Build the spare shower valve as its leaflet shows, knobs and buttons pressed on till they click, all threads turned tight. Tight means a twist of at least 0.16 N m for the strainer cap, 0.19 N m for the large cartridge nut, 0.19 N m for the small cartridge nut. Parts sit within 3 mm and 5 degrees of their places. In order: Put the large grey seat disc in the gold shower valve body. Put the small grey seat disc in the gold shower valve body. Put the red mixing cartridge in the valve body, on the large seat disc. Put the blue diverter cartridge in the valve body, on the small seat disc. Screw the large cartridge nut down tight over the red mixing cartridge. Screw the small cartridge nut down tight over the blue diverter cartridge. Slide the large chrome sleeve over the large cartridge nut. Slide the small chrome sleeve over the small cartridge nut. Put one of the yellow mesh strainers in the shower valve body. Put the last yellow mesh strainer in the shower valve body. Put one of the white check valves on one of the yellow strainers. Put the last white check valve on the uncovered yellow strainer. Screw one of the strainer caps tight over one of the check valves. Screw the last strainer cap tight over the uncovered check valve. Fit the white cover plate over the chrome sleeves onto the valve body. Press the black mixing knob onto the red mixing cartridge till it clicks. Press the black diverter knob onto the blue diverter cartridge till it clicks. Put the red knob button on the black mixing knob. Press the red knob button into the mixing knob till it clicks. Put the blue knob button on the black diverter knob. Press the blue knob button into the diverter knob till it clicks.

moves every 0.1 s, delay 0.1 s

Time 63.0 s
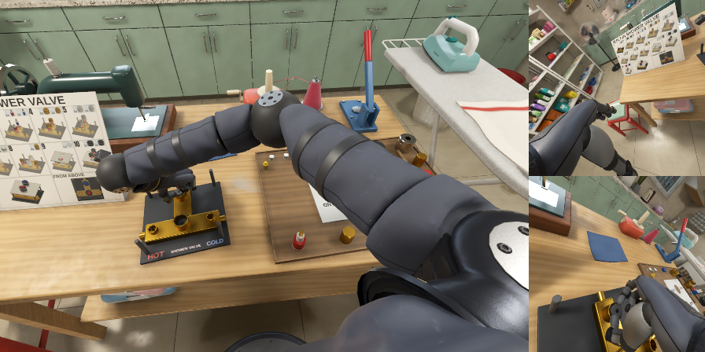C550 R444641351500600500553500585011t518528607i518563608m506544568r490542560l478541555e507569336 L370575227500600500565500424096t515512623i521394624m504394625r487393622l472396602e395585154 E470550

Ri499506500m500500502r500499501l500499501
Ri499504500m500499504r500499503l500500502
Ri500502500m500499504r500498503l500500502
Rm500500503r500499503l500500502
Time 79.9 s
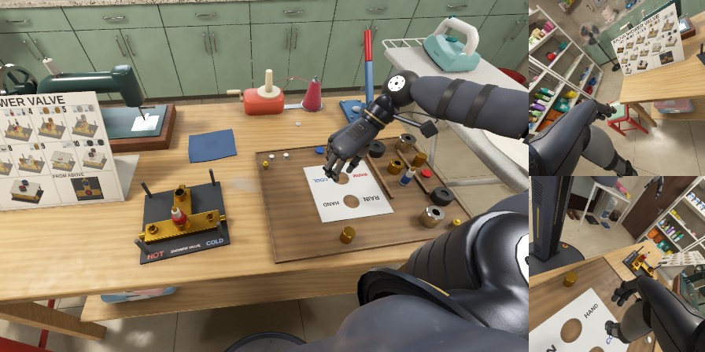C550 R550622353499600500412500453033t515523625i524571625m506571626r491541566l479539559e618559307 L370575227500600500565500424096t515512623i521394624m504394625r487393622l472396602e394585154 E470550

R551503513e505505490 Le500501500
R550503512
R550503512
R551503512
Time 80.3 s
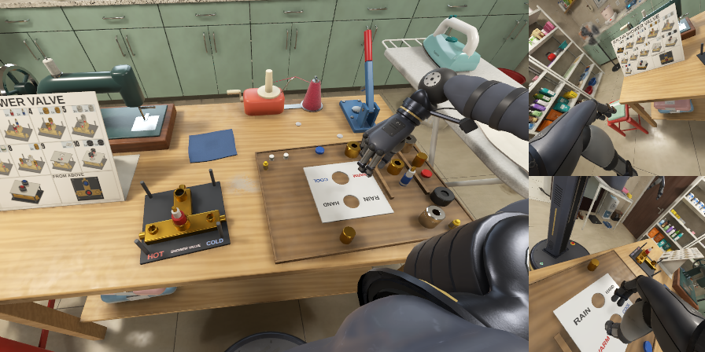C550 R575624359499600500411500454033t515523625i524571625m506571626r491541566l479539559e621560302 L370575227500600500565500424096t515512623i521394624m504394625r487393622l472396602e394585154 E470550

R550503513
R546503512
R539502510
R529502508
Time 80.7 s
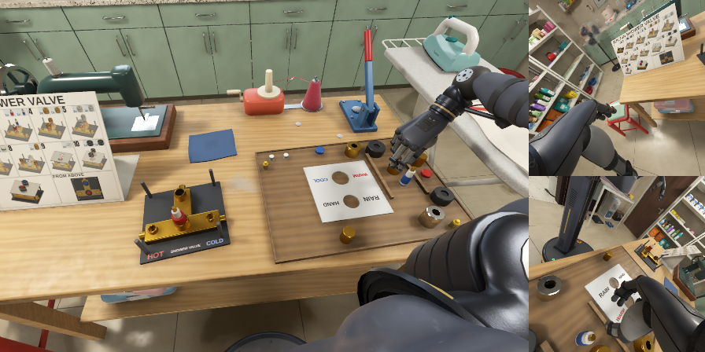C550 R597625364499600500411500454033t515523625i524571625m506571626r491541566l479539559e620559304 L370575227500600500565500424096t515512623i521394624m504394625r487393622l472396602e394585154 E470550

R519501506500500499500
R509500503
hold
hold
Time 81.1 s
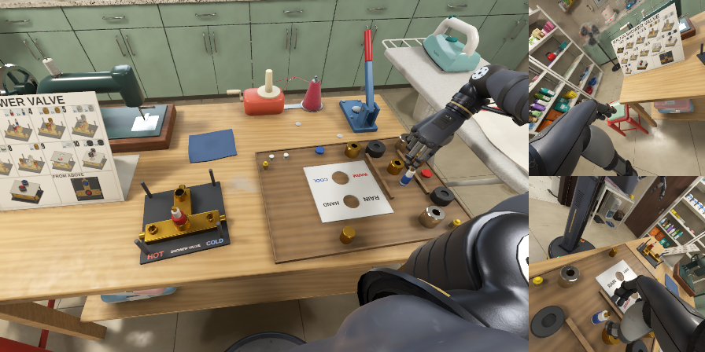C550 R606626367500600500411500454033t515523625i524571625m506571626r491541566l479539559e618559307 L370575227500600500565500424096t515512623i521394624m504394625r487393622l472396602e394585154 E470550

hold
hold
R500511500
R499522500
